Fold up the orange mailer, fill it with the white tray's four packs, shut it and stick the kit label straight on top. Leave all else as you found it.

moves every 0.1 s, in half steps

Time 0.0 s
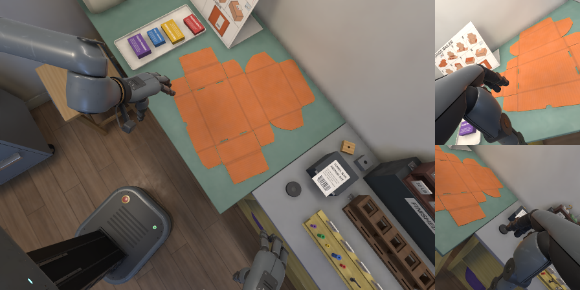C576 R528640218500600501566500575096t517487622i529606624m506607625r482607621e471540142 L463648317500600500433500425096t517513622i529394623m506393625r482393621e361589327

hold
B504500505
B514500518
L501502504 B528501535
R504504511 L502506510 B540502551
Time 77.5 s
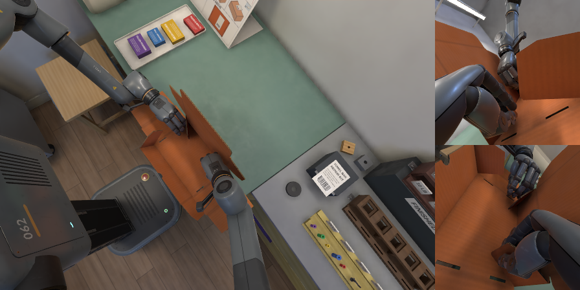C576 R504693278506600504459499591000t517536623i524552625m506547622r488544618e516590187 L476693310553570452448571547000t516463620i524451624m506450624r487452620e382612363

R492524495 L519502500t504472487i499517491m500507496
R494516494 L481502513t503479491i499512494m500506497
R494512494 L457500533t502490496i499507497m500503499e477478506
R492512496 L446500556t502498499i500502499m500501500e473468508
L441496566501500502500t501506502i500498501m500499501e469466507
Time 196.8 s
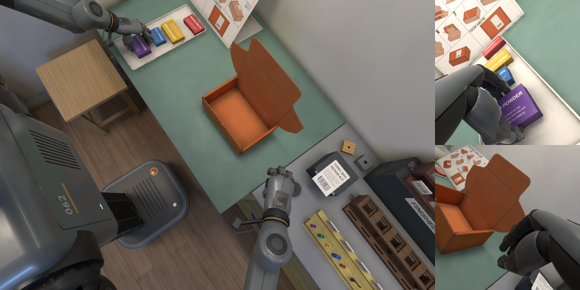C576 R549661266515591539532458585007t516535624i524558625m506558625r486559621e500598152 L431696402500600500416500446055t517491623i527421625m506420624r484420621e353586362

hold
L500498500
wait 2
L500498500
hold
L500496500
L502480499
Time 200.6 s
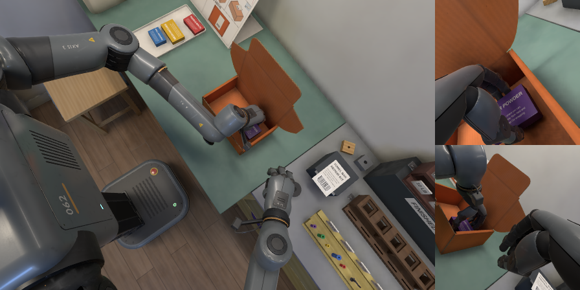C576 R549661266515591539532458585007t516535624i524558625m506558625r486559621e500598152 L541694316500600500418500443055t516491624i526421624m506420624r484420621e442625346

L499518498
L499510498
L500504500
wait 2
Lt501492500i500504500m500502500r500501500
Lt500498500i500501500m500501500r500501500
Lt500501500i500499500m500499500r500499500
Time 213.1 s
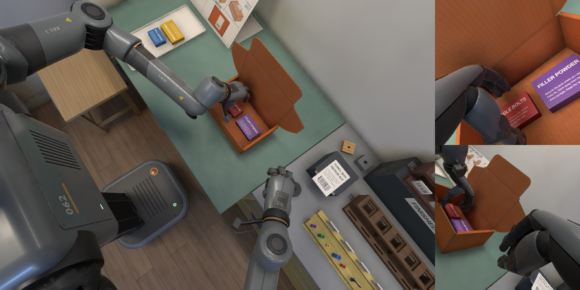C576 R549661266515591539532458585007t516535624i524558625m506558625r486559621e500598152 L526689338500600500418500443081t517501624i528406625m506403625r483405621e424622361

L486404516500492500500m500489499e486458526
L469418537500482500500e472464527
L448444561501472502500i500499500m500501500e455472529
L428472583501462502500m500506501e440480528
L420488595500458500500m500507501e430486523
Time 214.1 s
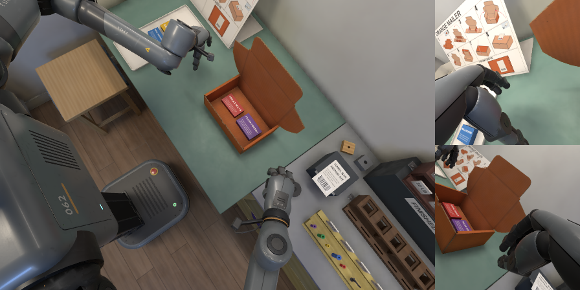C576 R549661266515591539532458585007t516535624i524558625m506558625r486559621e500598152 L492670378501600500470500405091t517507624i528400625m506400625r483400621e395608373

L405524583501448502500e451488501
L405528583501448502500
L405528583501448502500
L404528582500448500500
L406528581502448499500
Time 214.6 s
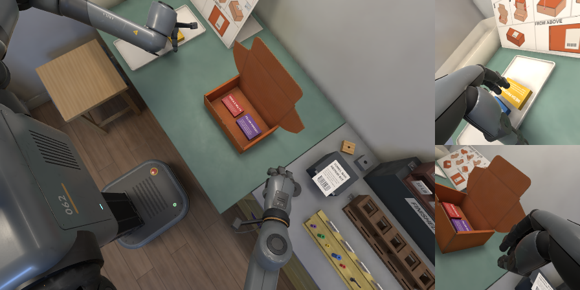C576 R549661266515591539532458585007t516535624i524558625m506558625r486559621e500598152 L466678401500600499520499402091t517507624i528400625m506400625r483400621e382606372

L411528577503450501500e478490497
L426522565501458502500
L449514546500470500500
L470508524500484500500
L488502509501494502500
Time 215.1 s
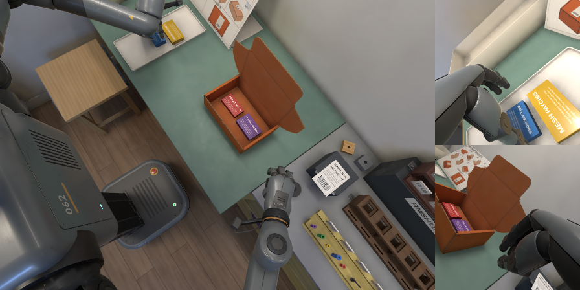C576 R549661267515591539532458585007t516535624i524558625m506558625r486559621e500598152 L449683416500600500552499414091t517507624i528400625m506400625r483400621e378604371

hold
hold
hold
hold
L499508498
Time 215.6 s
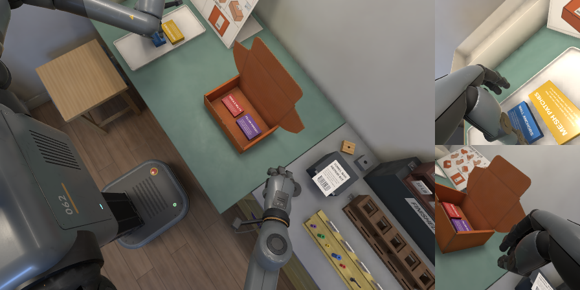C576 R549661266515591539532458585007t516535624i524558625m506558625r486559621e500598152 L448683416500600500552500415091t517507624i528400625m506400625r483400621e378605371

L499516498
L499526498
L499536496
L498540494500502500500
L497538497
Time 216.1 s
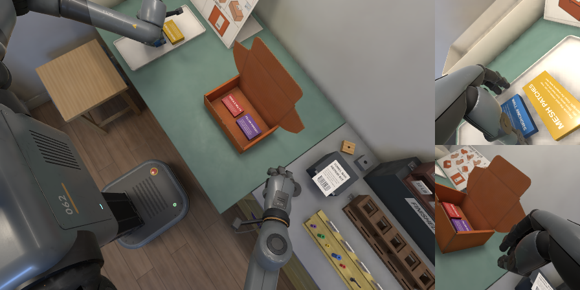C576 R549661266515591539532458585007t516535624i524558625m506558625r486559621e500598152 L448692415499600500552500414091t517507624i528400625m506400625r483400621e379609371

L499530496
L499520498
hold
L499502498
Lt500497500i500503500m500502500r500502500
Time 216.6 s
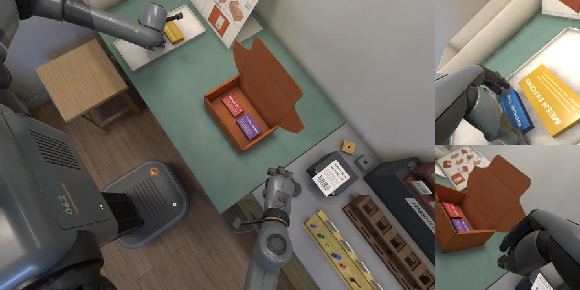C576 R549661266515591539532458585007t516535624i524558625m506558625r486559621e500598152 L448696415500600500552500414090t517507624i528400625m506400625r483400621e380611370

Lt500495500i500505500m500504500r500504500
Lm500504500
Lt500496500i500504500m500505500r500504500
Lt500496500i500505500m500505500r500504500
Lt500496500m500505500r500504500
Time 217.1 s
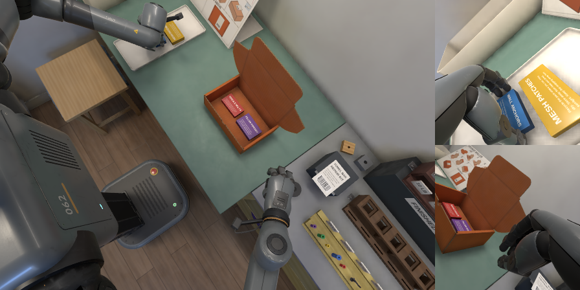C576 R549661266515591539532458585007t516535624i524558625m506558625r486559621e500598152 L448696415500600500552500414076t517499624i528408625m506407625r483407621e380611370

Lt500496500i500505500m500505500r500504500
Lt500496500i500505500m500505500r500504500
Lt500496500i500505500m500505500r500504500
Lt500501500i500499500m500501500r500504500
Lt500496500i500501500r501506500
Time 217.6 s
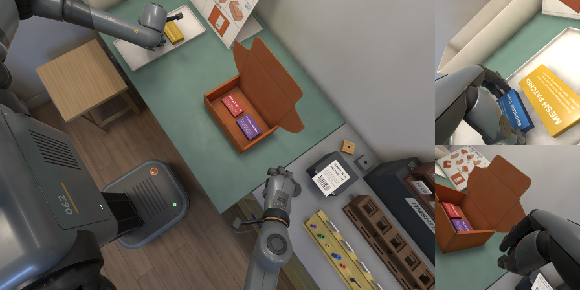C576 R549661266515591539532458585007t516535624i524558625m506558625r486559621e500598152 L448696415500600500552500414070t517498624i527412625m506412625r484412621e380611370

Lt500492500i500504500m500501499
Lt500488500i500506500m500502499
hold
Lt501489500i499508500m500505500r500502500
hold
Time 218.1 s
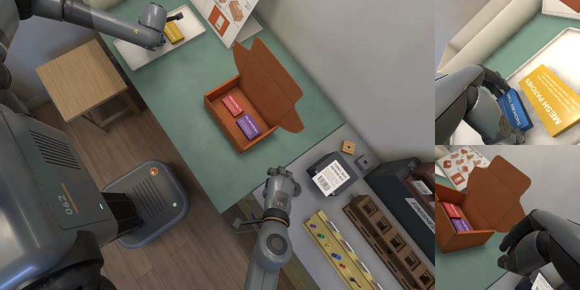C576 R549661266515591539532458585007t516535624i524558625m506558625r486559621e500598152 L448696415500600500552500414068t516496624i527412625m506411624r484417621e380611370

hold
L500482500
L503462497500504500500
L519444487500514500500
L537438472500526500500e494466506
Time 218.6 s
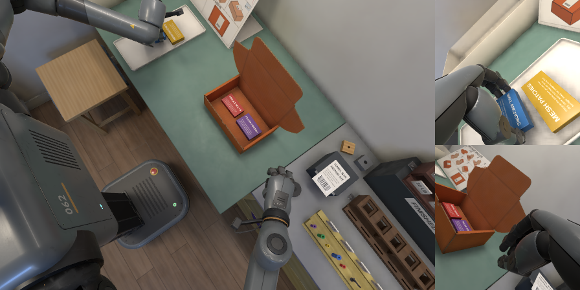C576 R549661266515591539532458585007t516535624i524558625m506558625r486559621e500598152 L450687413500600500545500411068t517496623i527412625m506412624r484417621e378608371

L557448458500540500500e500472506
L574462446500552500500
L582470438500556500500
L585472435498558501500
L585472435498560501500
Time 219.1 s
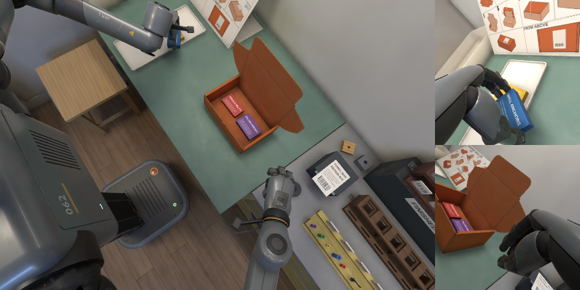C576 R549661266515591539532458585007t516535624i524558625m506558625r486559621e500598152 L471676397499600500496500400068t517496623i527412625m506412624r484417621e381604372

L584472438499560498500e527496505
L586472437499560498500
L583474436500558500500
L584478431500554500500
L582482428497548499500
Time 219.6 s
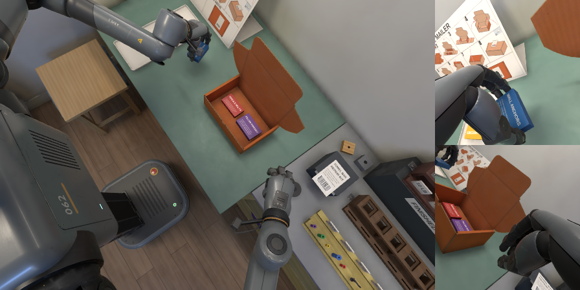C576 R549661266515591539532458585007t516535624i524558625m506558625r486559621e500598152 L495669378499600500444500417068t517496623i527412625m506412624r484417621e390606373

L580488420497538499500e557514499
L578494410499530498500e570518494
L580498403500524500500e578526487
L579500401500520500500e582526481
L579502401499520498500e584524474
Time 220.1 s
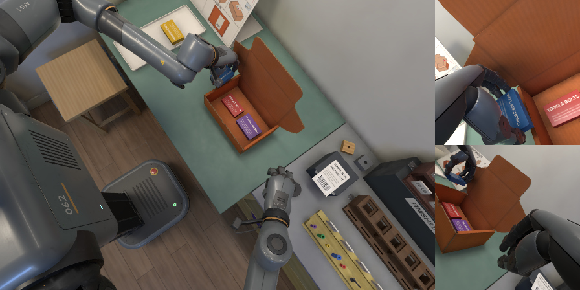C576 R549661266515591539532458585007t516535624i524558625m506558625r486559621e500598152 L517668352500600500424500435068t517496623i527412625m506412624r484417621e410611370

L575504403499520498500e582522468
L562514420500516500500e569520468
L547528441500512500500e551520471
L523548470499508498500e522524479
L505564496e502526487
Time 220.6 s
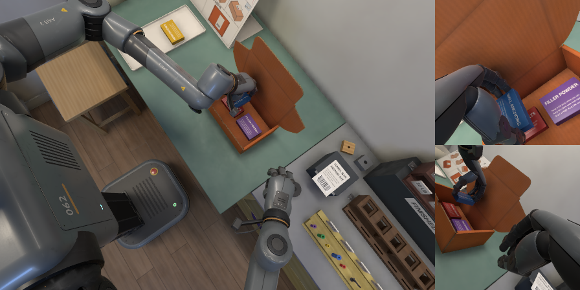C576 R549661266515591539532458585007t516535624i524558625m506558625r486559621e500598152 L529677336499600500417500444068t517496623i527412625m506412624r484417621e426617362

L493568509
L491560512
L495544508t502489500
L496532506
L497520503
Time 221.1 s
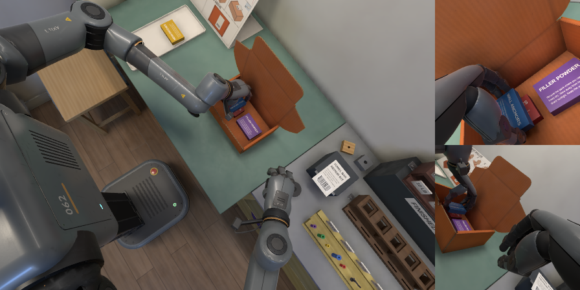C576 R549661266515591539532458585007t516535624i524558625m506558625r486559621e500598152 L528690338500600500417500444068t518496623i527412625m506412624r484417621e424623360

L497514503
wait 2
Lt500491500i500505500m500503500
Lt500497500i500502500m500501500
Lt500501500i500499500m500499500r500499500
Lt500501500i500499500r500498500
Lt500502500i500498500m500498500r500497500
Lt500502500i500498500m500497500r500497500
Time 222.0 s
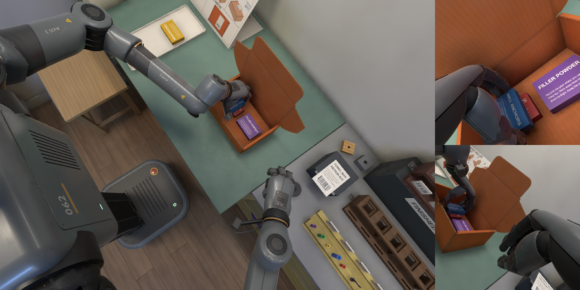C576 R549661266515591539532458585007t516535624i524558625m506558625r486559621e500598152 L528691338500600500417500444072t517498623i527410624m506410624r484415621e424624360

Lt500505500i501494500m500494500r499493500
Li501494500m500492500r499489500
Lm500493500
Lm500495500
L502498499500502500500
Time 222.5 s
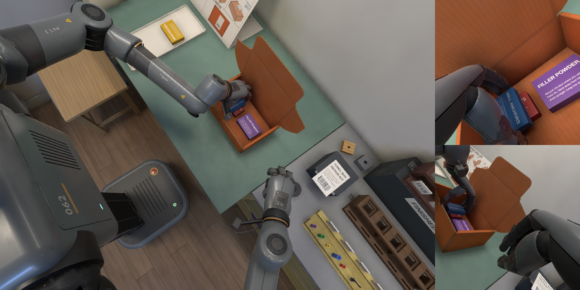C576 R549661266515591539532458585007t516535624i524558625m506558625r486559621e500598152 L528691338500600500417500444084t517503623i528404625m506401625r483404621e424624360

Lt500499500
L500496500t499496500i500503500m500501500r500502500
L500480500m500504500r500503500
L498458501i500503500m500505500
L493432509t500499500m500505500e493466522
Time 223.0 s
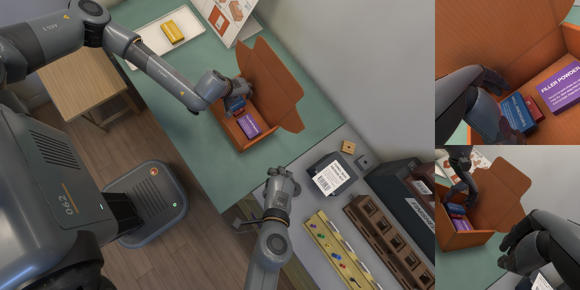C576 R549661266515591539532458585007t516535624i524558625m506558625r486559621e500598152 L527685339500600500416500445077t517499623i528407624m506405625r483407621e424622361

L483418519e483454530
L463428545
L442454570
L426474590
L420486601e405458530
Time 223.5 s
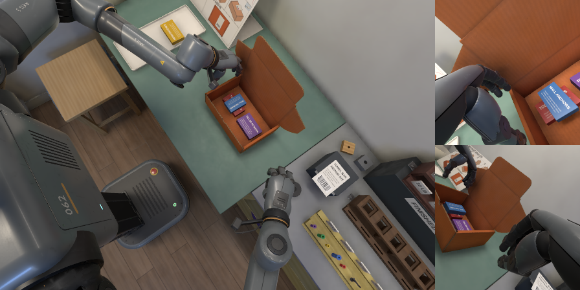C576 R549661266515591539532458585007t516535624i524558625m506558625r486559621e500598152 L514670356500600500416500445076t517499623i528407624m506407625r483407621e409611370

L417492605e404448524
L417496605
L418504602
L419512604
L423522604
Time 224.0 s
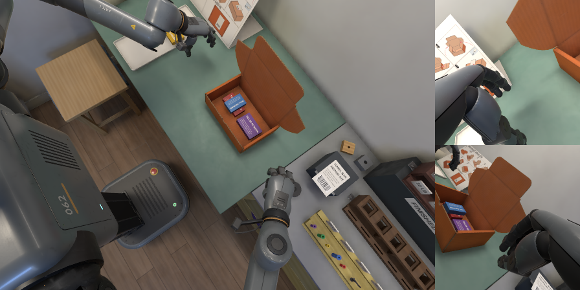C576 R549660266515591539532458585007t516535624i524558625m506558625r486559621e500598152 L491672385500600500416500445076t517499623i528407624m506407625r483407621e384599373

L423530604
L423534604
L425532604e475478496
L425530599501502502500e487480498
L433528590e490488497
